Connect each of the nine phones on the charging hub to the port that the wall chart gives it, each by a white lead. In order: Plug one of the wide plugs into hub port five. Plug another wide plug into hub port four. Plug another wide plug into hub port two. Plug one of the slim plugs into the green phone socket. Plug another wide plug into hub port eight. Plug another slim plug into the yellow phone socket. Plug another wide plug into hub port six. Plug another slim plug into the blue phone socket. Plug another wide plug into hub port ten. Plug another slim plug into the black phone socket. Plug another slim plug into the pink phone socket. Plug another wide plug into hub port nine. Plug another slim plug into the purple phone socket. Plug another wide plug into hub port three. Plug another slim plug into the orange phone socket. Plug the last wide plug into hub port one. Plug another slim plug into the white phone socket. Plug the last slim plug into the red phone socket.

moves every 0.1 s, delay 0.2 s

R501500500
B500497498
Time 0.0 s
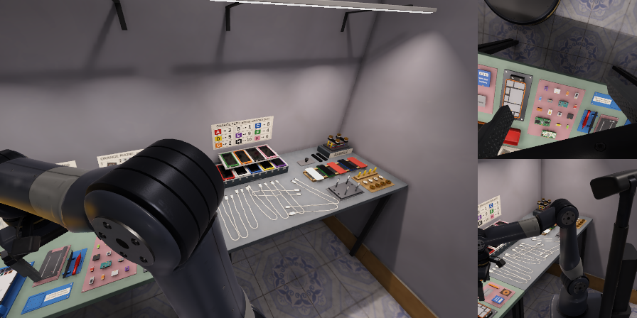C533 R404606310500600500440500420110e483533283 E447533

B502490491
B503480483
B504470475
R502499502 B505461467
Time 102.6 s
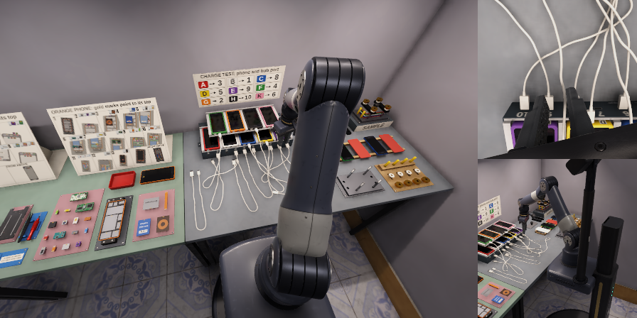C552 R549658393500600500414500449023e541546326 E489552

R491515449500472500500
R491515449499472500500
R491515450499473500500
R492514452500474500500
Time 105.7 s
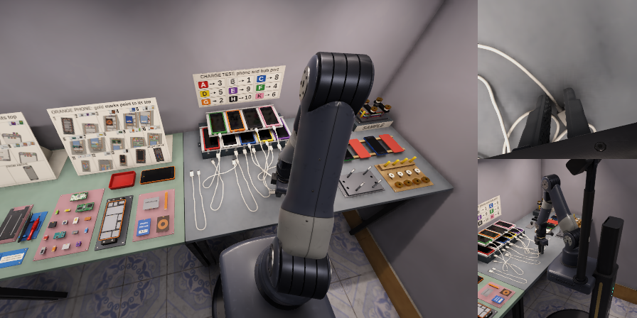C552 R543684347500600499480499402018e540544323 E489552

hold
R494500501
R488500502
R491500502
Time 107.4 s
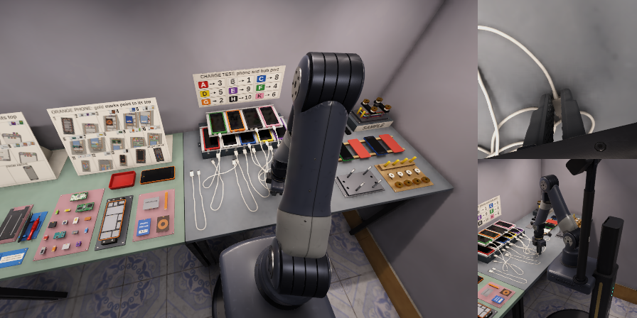C552 R539684348500600500480500402011e538544324 E489552

R516491500500507500500
R511481503500508500500
R505472508500509499500
R504472519500514499500
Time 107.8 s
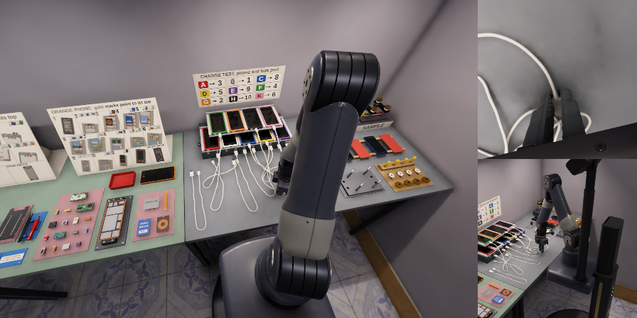C552 R545681347499600500473499404011e542543322 E489552

R506475532500521500500
R508481540500525500500
R508485545500526500500
R508487547500527500500
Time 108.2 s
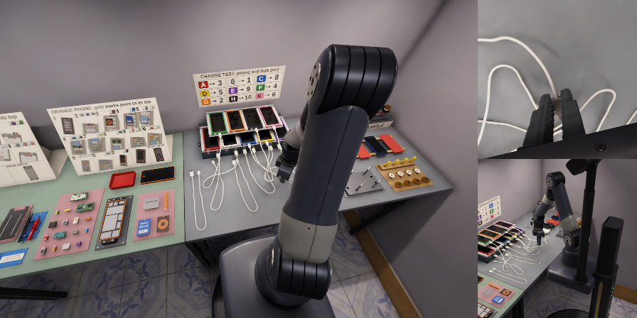C552 R548669358500600500449500414011e541538315 E489552

R509488547500527500500
R509488545501526500500
R509488545501527500500
R508489543500525500500
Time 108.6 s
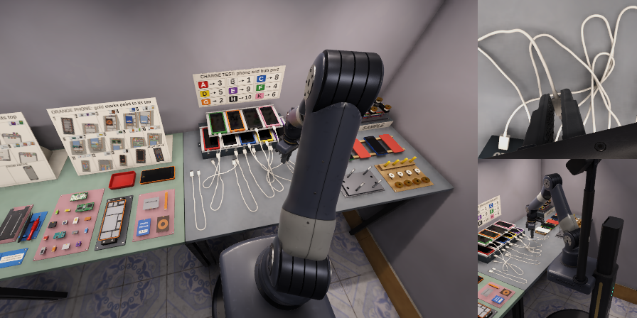C552 R551664379500600499419499441011e542542321 E489552

R507493539500522500500
R506503533501516499500
R505514526501510499500
R504522520501505500500
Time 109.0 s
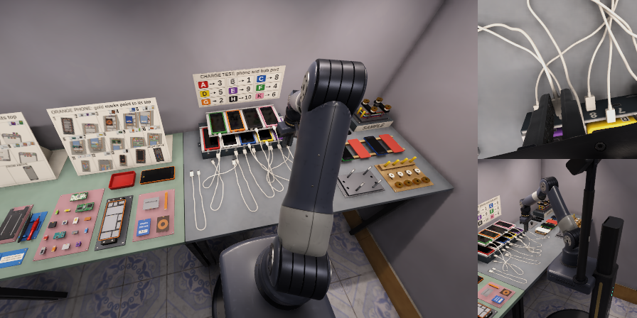C552 R554660397500600499404499474011e544549329 E489552

R503523515
R502515508
R501504502500500500500
hold
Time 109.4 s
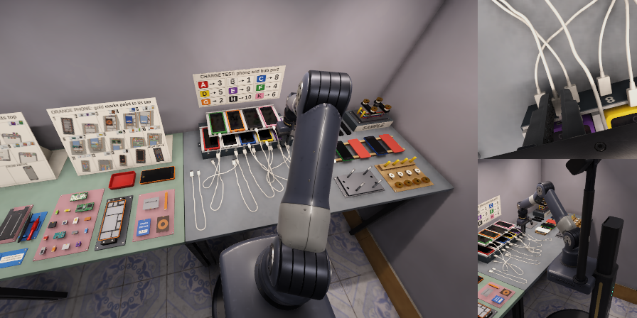C552 R556669405500600500402500480011e545559338 E489552

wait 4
R499499498
hold
hold
hold
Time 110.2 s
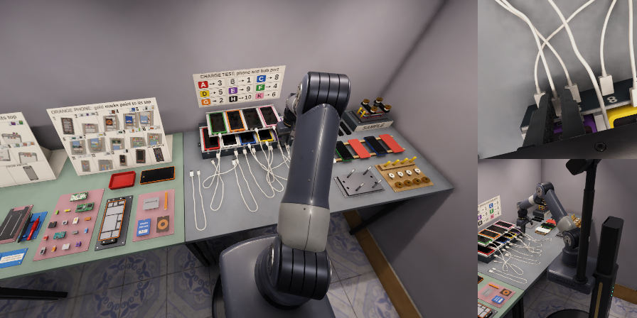C552 R556670405500600500402500480011e545560339 E489552

R502499501
R504499503
R503499504
R500499504
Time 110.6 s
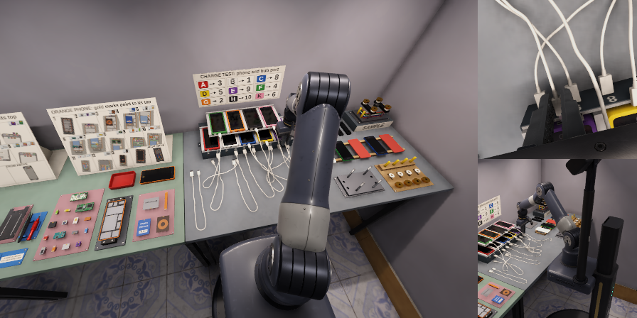C552 R556669406500600500402500480011e545560339 E489552

R499499505
R499499507
R498499509
R498500510
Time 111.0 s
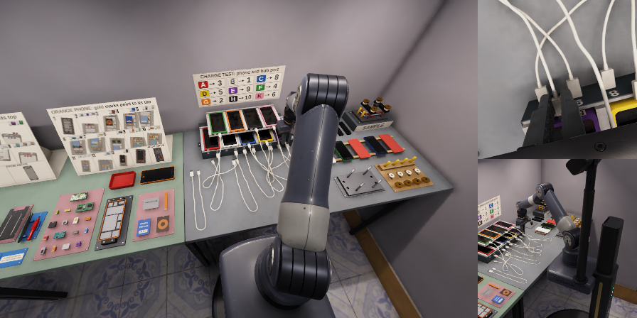C552 R557669408500600499402500480011e546562340 E489552

hold
hold
R500500502
R500500498
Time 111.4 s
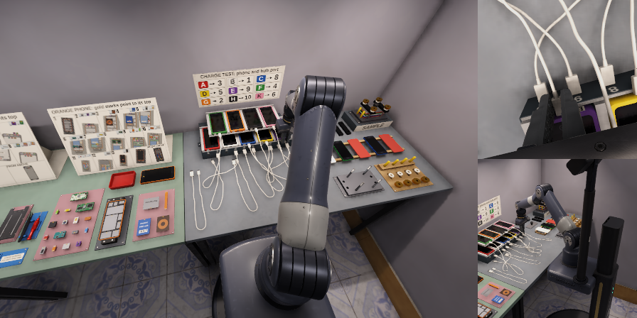C552 R556669410500600498402500480011e545563342 E489552

hold
R500499498
hold
hold
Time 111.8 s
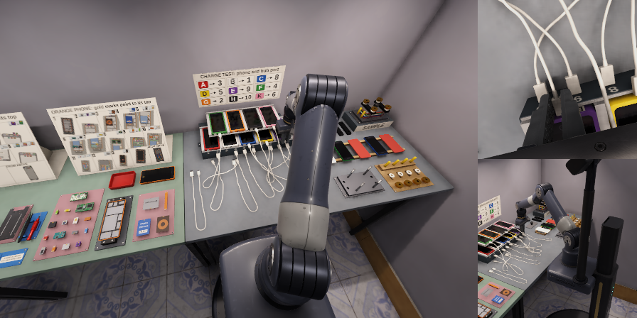C552 R556669409500600500402500480011e546562340 E489552

R500499498500500500510
R500499498500500500507
hold
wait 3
R500491499
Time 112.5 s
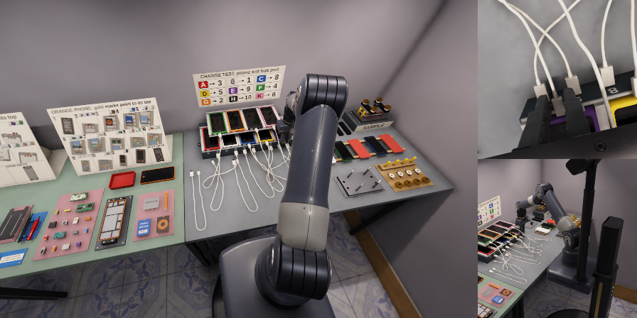C552 R556669408500600500402500480018e546561340 E489552

R498477498
R493467495
R487465491500499500500
R480473486500498500500
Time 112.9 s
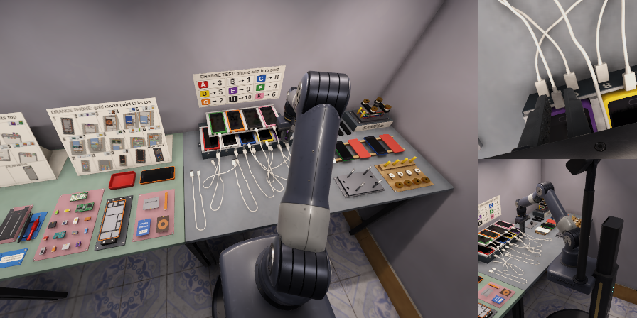C552 R556663408500600500402500480018e545559338 E489552

R473485482500497500500
R466495478500497500500
R460503474500497500500
R457508472500497500500
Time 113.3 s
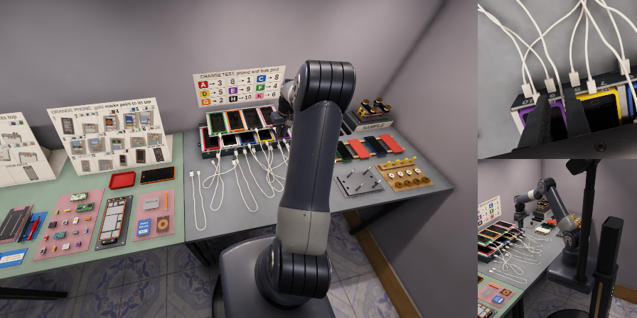C552 R543654400500600500403500476018e538548329 E489552

R457510472
R458512473500498501500
R460517473500497501500
R461522474500496500500
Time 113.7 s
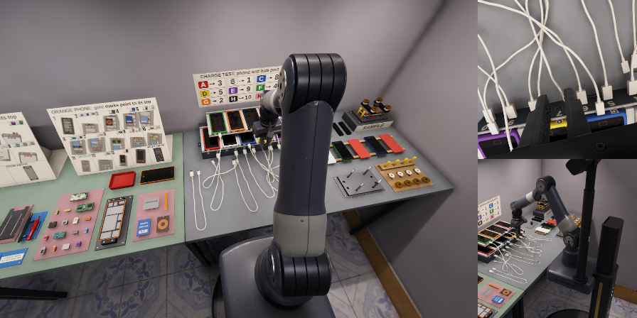C552 R527657390500600500404500473018e532545325 E489552

R463526476499497500500
R467525479499498501500
R473521482500498501500
R483514488
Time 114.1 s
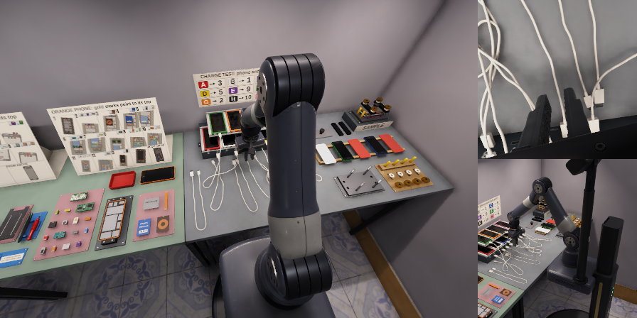C552 R510668379500600500405500469018e523545324 E489552

R493505494
hold
hold
R501500500
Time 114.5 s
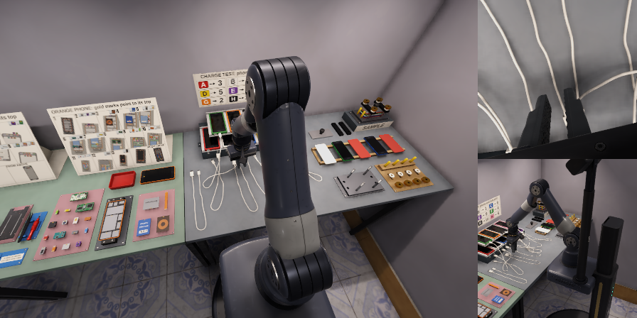C552 R503673375500600500405500467018e518547325 E489552

R501508500500500500494
R502524501
R503529501
R502521500
R501511499
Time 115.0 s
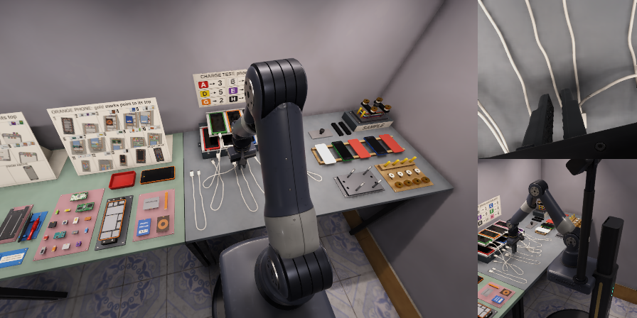C552 R504678375500600500405500467012e517549329 E489552

hold
hold
hold
hold
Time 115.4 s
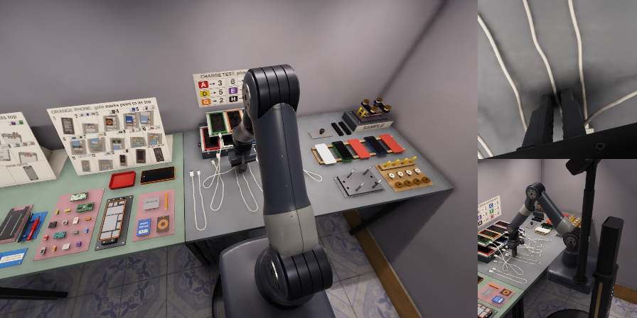C552 R504684375500600500405500467012e516553332 E489552

R500500500500501500488
hold
R501500499500500500500
R501500499
R501500497
R505500488500501500500
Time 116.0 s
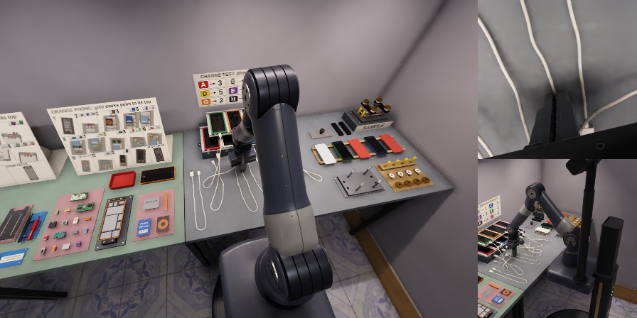C552 R504684375500600500405500468002e516553332 E489552

R509499476500502500500
R511499471500503500500
R510498471500504500500
R509498473500503500500
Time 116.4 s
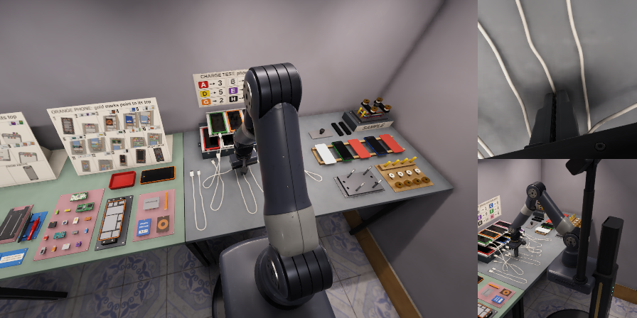C552 R506684370500600500405500469002e517551330 E489552

R509498475500502500500
R506499485
R502499495500501500500
hold
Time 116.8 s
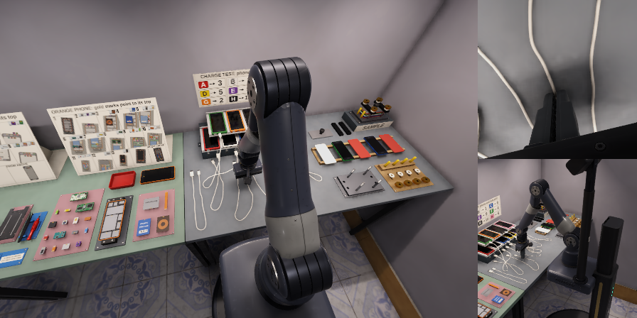C552 R510683359500600500404500474002e519547326 E489552

hold
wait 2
R501500500
hold
R501500500
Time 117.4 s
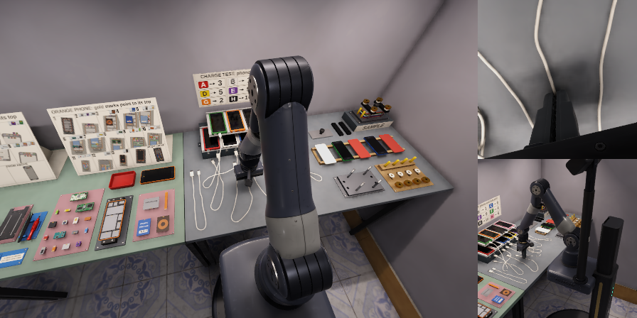C552 R510683358500600500403500475002e519546326 E489552

hold
hold
R501500499500500500521
hold
hold
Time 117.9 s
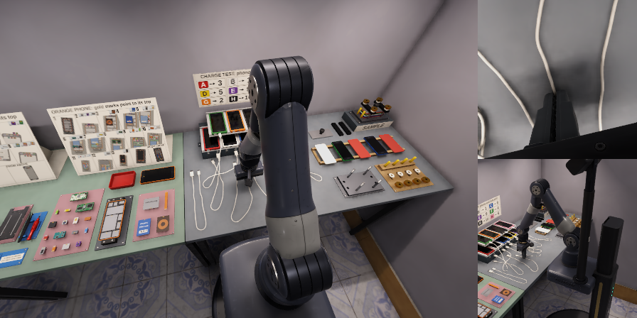C552 R510683358500600500403500475002e519547326 E489552

R500499500
hold
hold
R501496499
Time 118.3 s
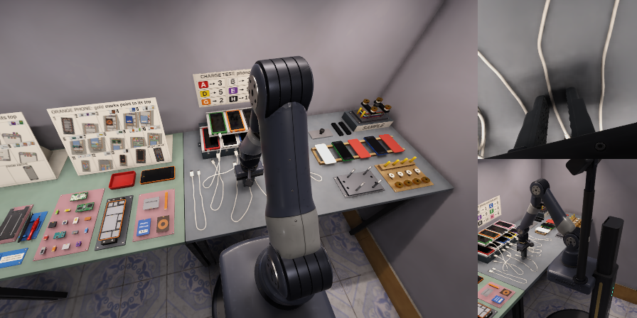C552 R510683358500600500403500475023e519547326 E489552

R501491499
R496487506
R487485519500502500500
R479485531500503500500
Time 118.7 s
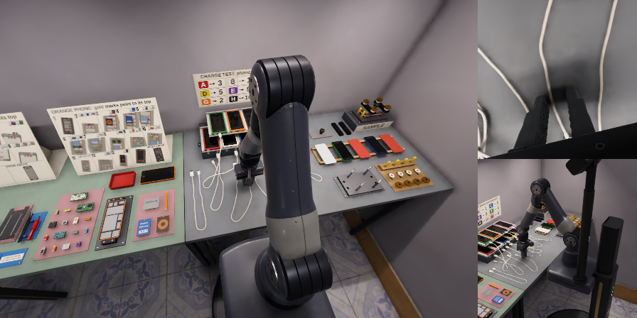C552 R511682358500600500403500475023e519545324 E489552

R475487538500504500500
R476490536500504500500
R480491530500503501500
R487494520
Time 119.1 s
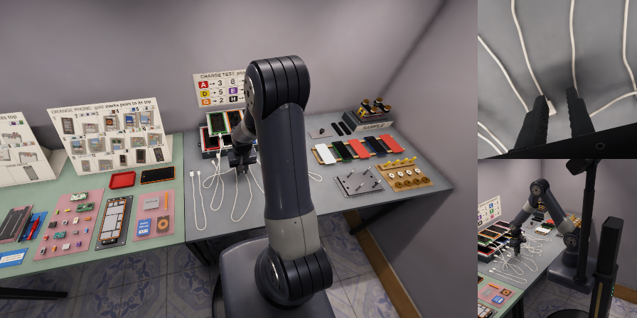C552 R501675372500600500402500479023e515548326 E489552

R494497509501501500500
hold
hold
hold
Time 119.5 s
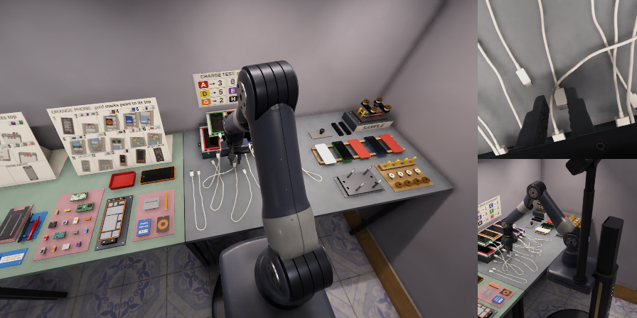C552 R496673379500600500402500482023e514549327 E489552

hold
R494505504500501500500
R487512508500502500500
R488517508
